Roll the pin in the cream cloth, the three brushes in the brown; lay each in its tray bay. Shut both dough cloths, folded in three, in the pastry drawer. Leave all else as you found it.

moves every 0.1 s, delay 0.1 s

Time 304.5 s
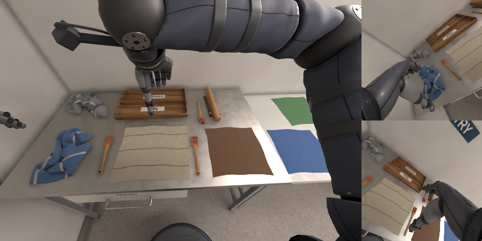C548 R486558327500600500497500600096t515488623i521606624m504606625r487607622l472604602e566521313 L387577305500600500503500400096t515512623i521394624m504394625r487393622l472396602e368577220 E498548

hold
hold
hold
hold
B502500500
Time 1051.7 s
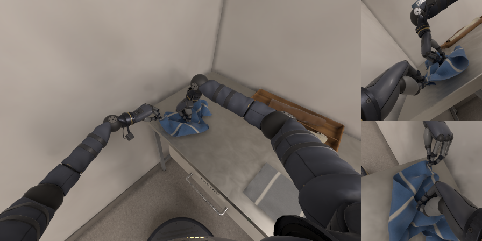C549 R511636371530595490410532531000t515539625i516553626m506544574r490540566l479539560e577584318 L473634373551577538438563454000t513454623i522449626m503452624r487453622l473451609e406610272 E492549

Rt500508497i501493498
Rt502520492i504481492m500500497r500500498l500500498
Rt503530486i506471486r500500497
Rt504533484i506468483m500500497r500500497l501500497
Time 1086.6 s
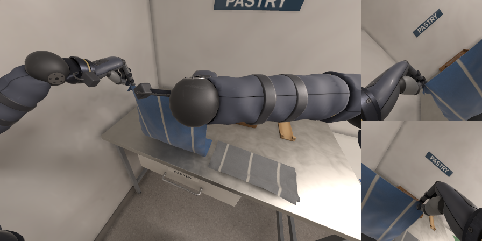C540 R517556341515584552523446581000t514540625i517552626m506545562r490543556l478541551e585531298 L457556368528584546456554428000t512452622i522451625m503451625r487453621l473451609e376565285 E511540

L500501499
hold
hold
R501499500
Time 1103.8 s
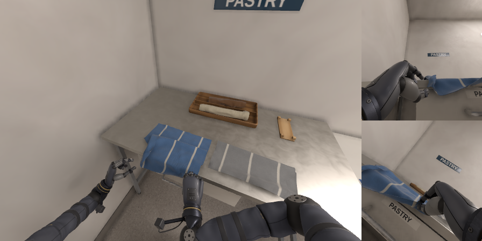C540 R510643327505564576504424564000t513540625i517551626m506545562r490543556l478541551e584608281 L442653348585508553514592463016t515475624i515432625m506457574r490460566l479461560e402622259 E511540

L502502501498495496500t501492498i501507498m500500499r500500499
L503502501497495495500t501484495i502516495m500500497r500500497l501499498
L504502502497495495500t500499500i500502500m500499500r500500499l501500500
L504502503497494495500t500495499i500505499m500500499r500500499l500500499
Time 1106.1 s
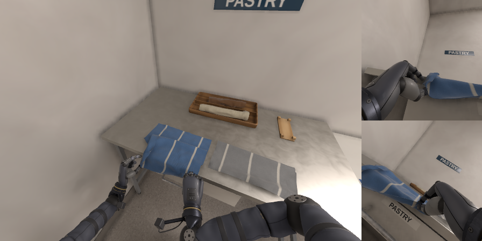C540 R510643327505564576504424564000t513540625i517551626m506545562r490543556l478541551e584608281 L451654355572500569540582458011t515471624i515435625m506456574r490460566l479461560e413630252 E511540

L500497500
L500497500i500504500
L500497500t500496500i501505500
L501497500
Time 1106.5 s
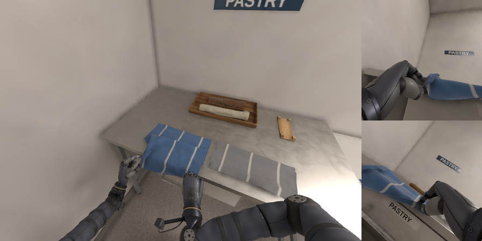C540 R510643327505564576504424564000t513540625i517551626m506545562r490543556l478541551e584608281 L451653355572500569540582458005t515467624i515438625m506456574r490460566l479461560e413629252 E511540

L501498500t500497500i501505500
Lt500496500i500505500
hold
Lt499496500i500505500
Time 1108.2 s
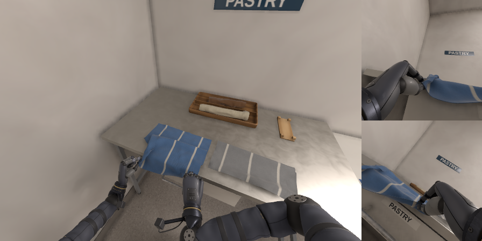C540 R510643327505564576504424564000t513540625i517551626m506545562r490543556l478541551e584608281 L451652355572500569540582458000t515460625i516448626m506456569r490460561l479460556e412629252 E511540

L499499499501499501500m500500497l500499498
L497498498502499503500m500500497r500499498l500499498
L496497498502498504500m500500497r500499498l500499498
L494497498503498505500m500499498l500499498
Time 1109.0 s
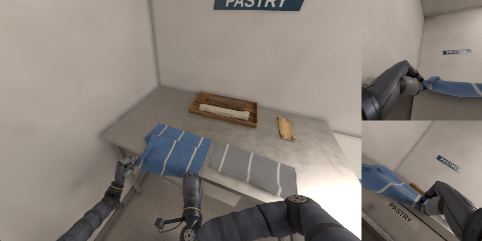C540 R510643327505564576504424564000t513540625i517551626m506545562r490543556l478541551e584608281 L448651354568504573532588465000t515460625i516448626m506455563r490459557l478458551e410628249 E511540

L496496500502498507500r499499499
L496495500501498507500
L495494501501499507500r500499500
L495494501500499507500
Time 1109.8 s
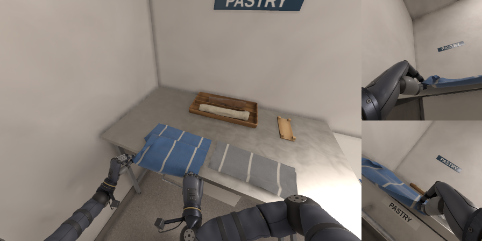C540 R510643327505564576504424564000t513540625i517551626m506545562r490543556l478541551e584608281 L443646355562516577514594469000t515460625i516448626m506455563r490457556l478458551e403624246 E511540

L496493501500499507500
L497494501500498507500
L497494501500499506500
L498495500500499505500
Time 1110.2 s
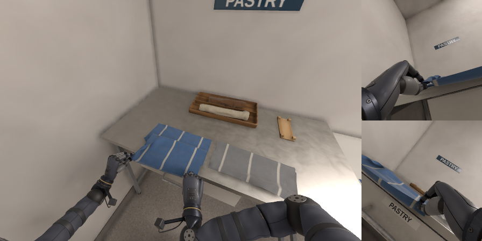C540 R510643327505564576504424564000t513540625i517551626m506545562r490543556l478541551e584608281 L442644356558523578503595469000t515460625i516448626m506455563r490457556l478458551e399622244 E511540

hold
L499499500
hold
hold
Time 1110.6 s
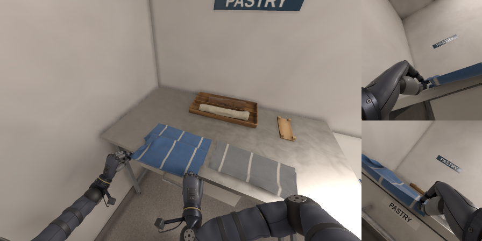C540 R510643327505564576504424564000t513540625i517551626m506545562r490543556l478541551e584608281 L441643356556526578499595469000t515460625i516448626m506455563r490457556l478458551e398621243 E511540

hold
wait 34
R502496503 L503496504499500503500
R504491507499501500500e506500497 L506490508498500506500
R507485511498503500500e509501495 L508485513497500508500
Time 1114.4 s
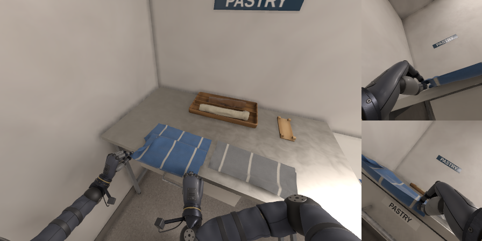C540 R510642327505564576504424564000t513540625i517551626m506545562r490543556l478541551e584607281 L441642356556527578498595469000t516460625i516448626m506455563r490457556l478458551e398620243 E511540

R509482514498503500500 L510481515496500510500
R508480515498503500500 L510479516496500511500
R507479515498503500500 L509479516496500511500
R507479515498503501500 L509479516495500510500t503472485
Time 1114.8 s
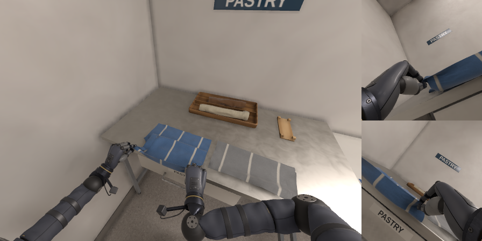C540 R514635333508567574507426567000t513540625i517551626m506545562r490543556l478541551e588606281 L445635363551539577484592464000t516457624i517449625m506455563r490457556l478458551e393617247 E511540

R507479516498503501500 L508479517495500508500i506529484
R508479516497502500500e505485509 L508479517495500506500
R508479517497502500500 L508478517495500504500
R507478517497502501500 L508478517494500503500t503471486
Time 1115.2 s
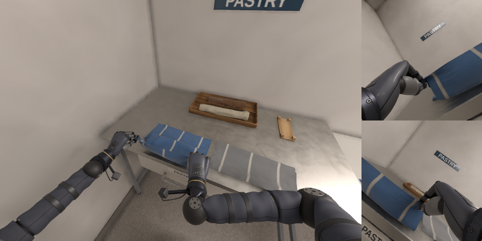C540 R517626340511570571510429569000t512540625i517551626m506545562r490543556l478541551e590601284 L449626370546551573473586457000t516457624i517449625m506455563r490457556l478458551e388611254 E511540

R507479516497502501500 L507478517494500503500
R507479516497502500500 L507477516495500504500
R507477516497502500500e503485508 L508477515495500504500
R507477515497502501500e503484508 L507477514494500504500
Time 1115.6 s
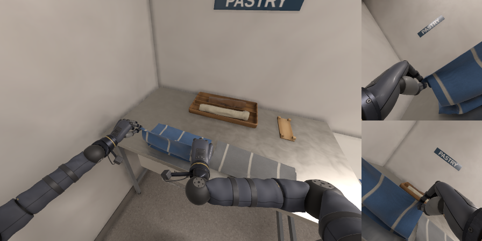C540 R520616347512573567513432572000t512541625i517551626m506545562r490543556l478541551e592596287 L452616378543559568469581450000t516457624i517449626m506455563r490457556l478458551e384604264 E511540

R506477514497502501500e502486507 L506476513494500503500
R505477512497502501500e501487506 L506475512495500503500
R505476511497501501500e501486506 L505475511495500503500
R505475511497501501500 L504474511495500503500
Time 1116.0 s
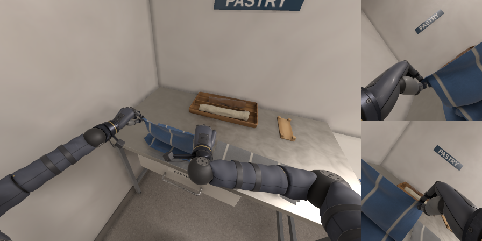C540 R523607353513577563516436575000t512541625i517551626m506545562r490543556l478541551e593589290 L455607383539567563465574443000t516457624i517449626m506455563r490457556l478458551e380592275 E511540

R505474510496501500500 L504474510495500503500
R504473509496501500500 L504473510495500503500
R504473509497501501500 L504473509495500503500
R503473507497501501500e498483507 L503472507495500503500
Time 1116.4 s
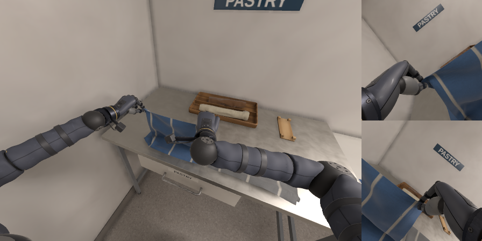C540 R525595358514580558517440578000t511541625i517551626m506545562r490543556l478541551e593583293 L456595388536573558461568438000t516457624i517449626m506455563r490457556l478458551e379578284 E511540

R502473505497501501500e497480508 L502472505496500503500
R501474501498501501500e498478507 L501472501496500503500
R499474498498501500500e499481506 L500473498497500502500
R497473495e496484506 L499473494498500502500
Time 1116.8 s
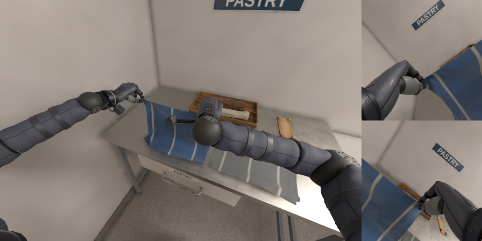C540 R526584360513583554519444581000t511541625i517551626m506545562r490543556l478541551e592575296 L457584390532579552458562433000t516457624i517449626m506455563r490457556l478458551e379570288 E511540

R497474492499500500500e496486505 L497474492498500501500
R496474489499500501500e494486505 L496474490498500501500
R495475488499500501500 L495474488498500501500
R494476487499500500500 L494475487498500501500
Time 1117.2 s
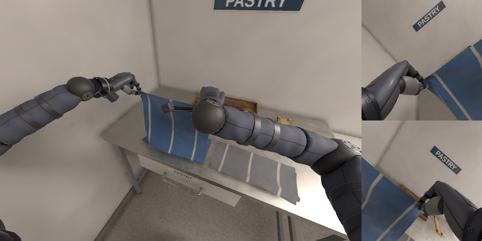C540 R524572357513584553520446582000t511541625i517551626m506545562r490543556l478541551e590568298 L456572387531581550457558431000t516457624i517448626m506455563r490457556l478458551e378565288 E511540

R494477486498500500500 L494477486498500501500
R494479485499499500500e494480504 L494479485498500501500
R493480484e497472503 L494480484498500501500
R493481482500499500500e498471501 L493480483498500501500e494490490
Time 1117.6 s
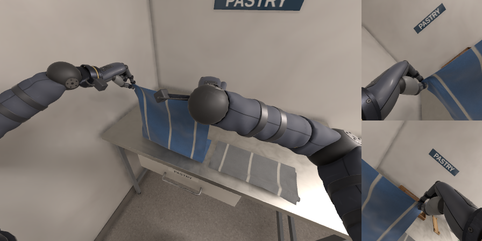C540 R522562350512585551519447583000t511541625i517551626m506545562r490543556l478541551e587561300 L453562380529583547456556429000t516457624i517448626m506455563r490457556l478458551e376561286 E511540

R492482481500498500500e499471500 L492482482
R493487483e499474499 L493487484499501501500e495492489
R495491488e499479499 L495491488
R497495494e501486499 L497495494
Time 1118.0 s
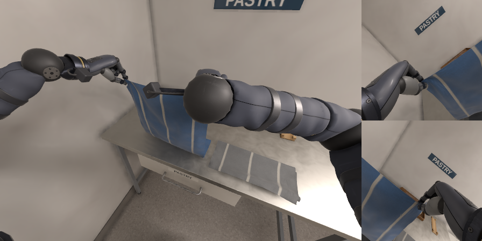C540 R518555343511585552517447583000t511541625i517551626m506545562r490543556l478541551e586549301 L450554373528584546455554428000t516457624i517448626m506455563r490457556l478458551e374558281 E511540

R500499499499499500500e502496499 L499500499499500500500
R501500501 L501500501
hold
hold
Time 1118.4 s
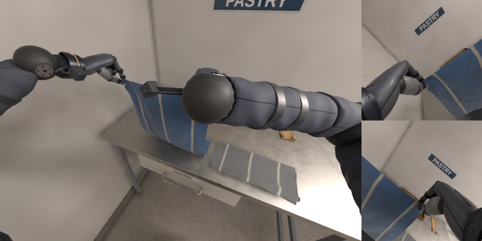C540 R518554341511585552517447583000t511541625i517551626m506545562r490543556l478541551e587545300 L449554371528585545455553428000t516457624i517448626m506455563r490457556l478458551e373558280 E511540

hold
hold
hold
hold
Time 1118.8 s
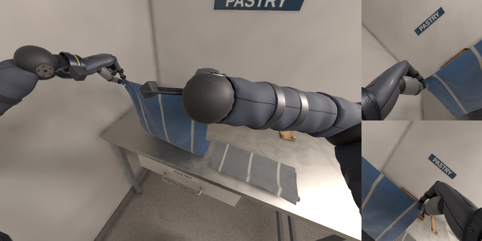C540 R518554341511585552517447583000t511541625i517551626m506545562r490543556l478541551e587546300 L449554371528585545455553428000t516457624i517448626m506455563r490457556l478458551e373558280 E511540

hold
hold
hold
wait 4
R499502498 L498505497
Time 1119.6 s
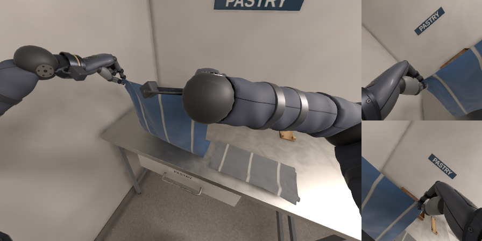C540 R518554341511585551517447583000t511541625i517551626m506545562r490543556l478541551e587546300 L449554371528585545455553428000t516457624i517448626m506455563r490457556l478458551e373558280 E511540

R499505496501498500500e504497498 L497510495
R499507496501497500500e508496497 L498514495500499500500
R501508498500497501500e509496496 L499515498
R503510506 L503514507
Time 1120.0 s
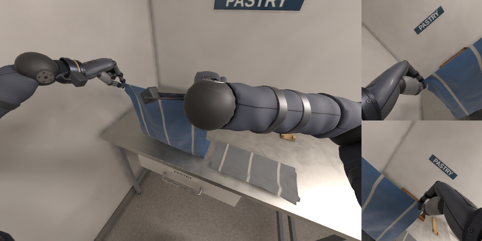C540 R517556340510585553515447583000t511541625i517551626m506545562r490543556l478541551e588545299 L449558370528585545456553428000t516457624i517448626m506455563r490457556l478458551e372557277 E511540

R507510513500500500500 L507511516
R507511516500501500500 L509511519
R507511516500502500500 L508511518499500501500
R507512515499502500500 L507511515
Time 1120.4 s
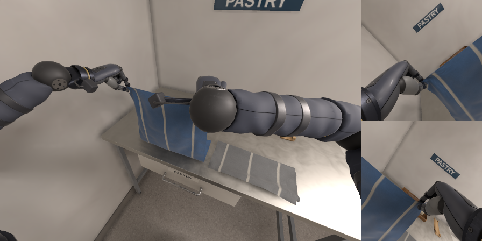C540 R519560345509585552514447583000t511541625i517551626m506545562r490543556l478541551e591547298 L451563375528585545456553428000t516457624i517448626m506455563r490457556l478458551e374560281 E511540

R506512513499502500500 L506512514
R506514513 L506514514
R506515514500501500500 L506515514499500501500
R506515514499502500500 L507515514
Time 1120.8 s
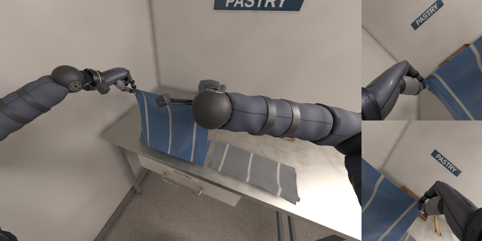C540 R522566351510585551517448584000t511541625i517551626m506545562r490543556l478541551e593551298 L454569382527585544455552427000t516457624i517448626m506455563r490457556l478458551e377563287 E511540

R506515513e502504499 L506515514
R506515513500501501500 L506515514500499500500
R506515513500502501500 L506515513
R506515513499502500500 L506515513499500501500
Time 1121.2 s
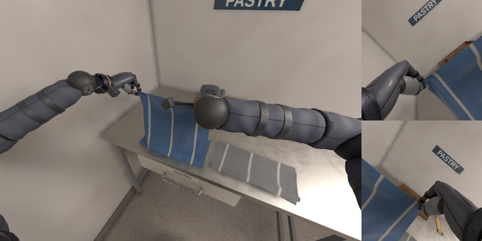C540 R525573357511586550519449584000t511541625i517551626m506545562r490543556l478541551e594554297 L456576388527586543455551427000t516457624i517448626m506455563r490457556l478458551e381566292 E511540

R506515514 L506515514
R506515514500501500500 L506515514
R506515513 L506515513
R506515512500501500500t508532485 L506515513
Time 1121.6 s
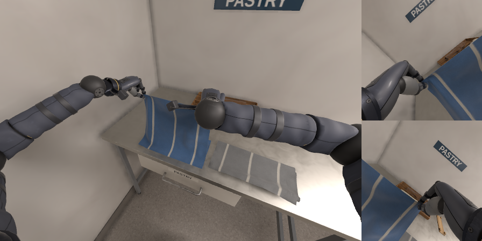C540 R527580363512586549521450584000t510542625i517551625m506545562r490543556l478541551e595558297 L459583394526587542454550426000t516457624i517448626m506455563r490457556l478458551e385570296 E511540

R506516512500501500500 L507515513
R506516513500501500500i505474485 L506516513
R506516514500501500500t510518491i502490493 L505516513
R506515513t510517492 L506515513
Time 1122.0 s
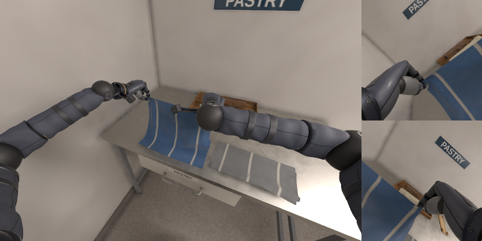C540 R530587369513587549522450584000t507555619i520532617m506547562r490543556l478541551e595562297 L462590400526587542454550426000t516457624i517449626m506455563r490457556l478458551e389573300 E511540

R506515513500501500500i502491494 L506514514
R507513514 L506514514
R507513514 L506513514
R507512515i502490493 L507512515
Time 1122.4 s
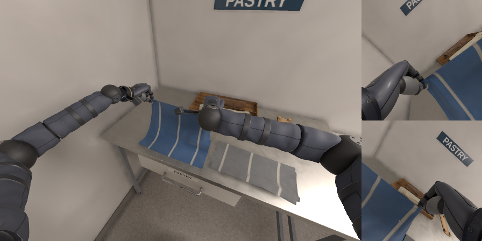C540 R533593375514587548523450583000t507555619i520533618m506547562r490543556l478541551e594565297 L464596407526587543454550426000t516457624i517449626m506455563r490457556l478458551e394576304 E511540

R507511516 L507511516e514501511
R507510516 L507510517
R508510516 L507509517
R507508514 L506507514
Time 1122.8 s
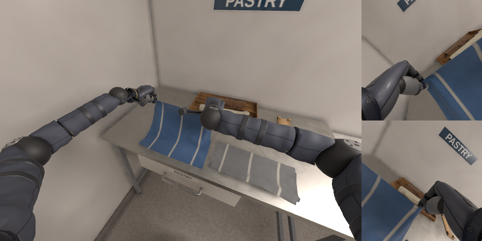C540 R536599382514587548523450583000t507555619i520532617m506547562r490543556l478541551e593568297 L467602414526587542454550426000t516457624i517449626m506455563r490457556l478458551e400578309 E511540

R505504510 L504504510
R502501504 L502502504
hold
hold
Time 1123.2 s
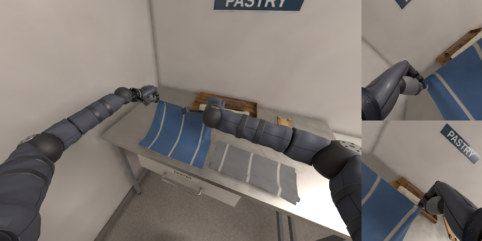C540 R538601387513587548523450583000t507555619i520532617m506547562r490543556l478541551e593569296 L469604418526587542455550426000t516457624i517449626m506455563r490457556l478458551e405579312 E511540

R500500500500501500500
hold
hold
hold
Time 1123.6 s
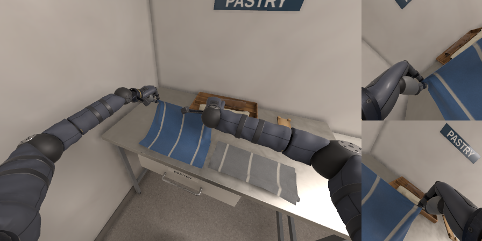C540 R538601387514587548524450583000t507555619i520532617m506547562r490543556l478541551e592569297 L469604418526587543455550426000t516457624i517449626m506455563r490457556l478458551e405579312 E511540

R499501496 L499501497
R497504492 L498504493
R496507488501499500500 L496507489500500499500
R494508485 L494508487501500499500
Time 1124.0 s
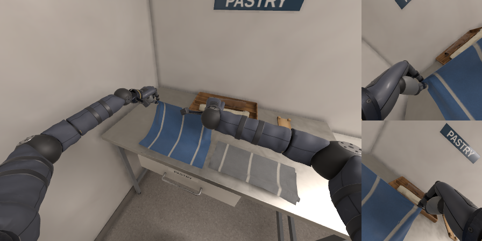C540 R537602385514586548524450583000t507555619i520532617m506547562r490543556l478541551e593570297 L469605417526587543454550426000t516457624i517449626m506455563r490457556l478458551e404579311 E511540

R493508483502500500500e503503498 L493508485502501499500
R493508483502500499500e501504499 L492507484502501498500
R493508483503500499500e501507498 L493507484502500498500
R493510484503500499500 L494508485503500498500
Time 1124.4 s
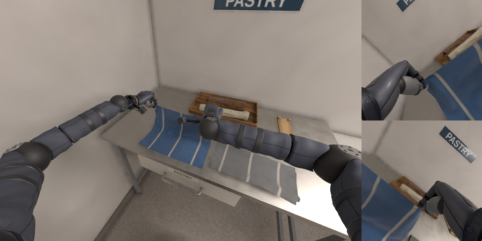C540 R534605379514585551523447582000t507555619i520532617m506547562r490543556l478541551e594572296 L466608411528585545455553428000t516458624i517449626m506455563r490457556l478458551e398581305 E511540

R494511485503500499500 L494509485503500498500
R494512485504499499500 L494511486503500498500
R494513485504499499500 L494512487503500498500
R494513486504499499500 L494513487503500498500
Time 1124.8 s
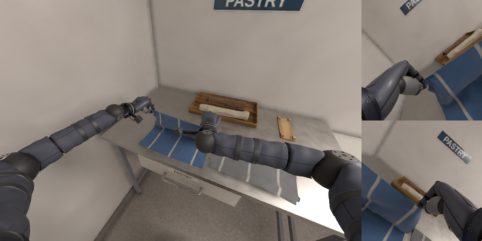C540 R531610372515582555522443579000t507555619i520532617m506547562r490543556l478541551e594576294 L463612404530582549457557430000t516458624i517449625m506455563r490457556l478458551e393585299 E511540

R494514487504499499500 L494513487504500498500
R494515487504499499500e496508499 L495514487504500497500
R495516487503499499500 L495514487503500497500
R495515487503499499500 L494514488503500498500
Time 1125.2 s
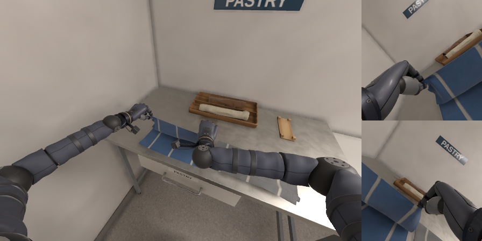C540 R529616366515578561520438576000t507555619i520532617m506547562r490543556l478541551e593581293 L461618399533578553459562434000t516458624i517449625m506455563r490457556l478458551e390590292 E511540

R495514487504499499500 L495514488503500498500
R494514486504499499500 L495514487503500498500
R494514487504498499500 L495513487503500498500
R494515487503498499500 L495513488503500498500
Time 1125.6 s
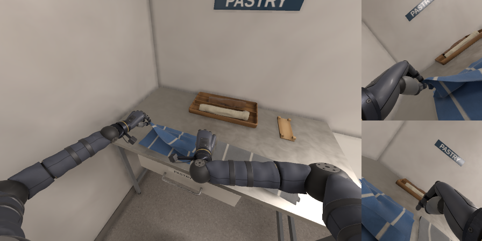C540 R526622360515574565517433572000t507555619i520532617m506547562r490543556l478541551e592586292 L459624393535575557461567436000t516458624i517449625m506455563r490457556l478458551e388596285 E511540

R495514487503498499500t508489505i497519508m500498502r500500501l500500501 L495513488503500498500
R495514486503498500500m500497506r500499504l501499504e497508497 L495513487503500498500
R495514486503498500500t510519491i502489493r500499504e496507498 L495513487503500499500
R494514487503498499500t510519491i503486493m500499501r500501500l501500500 L495513488503500499500
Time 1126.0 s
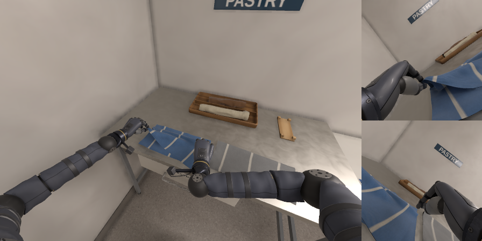C540 R524629355514571569515429569000t508550621i519540621m506545564r490542557l478541552e590591290 L456630388537571560463571440000t516458624i517449625m506455563r490457556l478458551e388602278 E511540

R494514487503498499500t508510496i502495498m500501498r500501497 L494512488503500498500
R495513487503498500500t506490504i498514506 L494512488502500498500
R495513487501499500500i499514505m500499501r500499500l500500501 L495512487500500500500
R495513487498500500500m500498505r500498504l500499503 L495511488499500501500
